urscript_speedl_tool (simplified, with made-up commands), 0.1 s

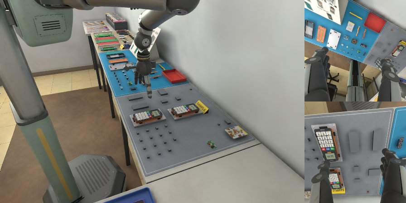R -38 443 781, 1 100 1, -36 -1 93, 126, tips 0 -76 145, 23 74 147, 0 74 146, -23 74 146. L -58 127 1158, 0 100 0, 65 0 -76, 126, tips 0 76 145, 23 -74 147, 0 -74 147, -23 -74 147. Base. Camera 557, 0 56 83, 100 0 0

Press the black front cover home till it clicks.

halt
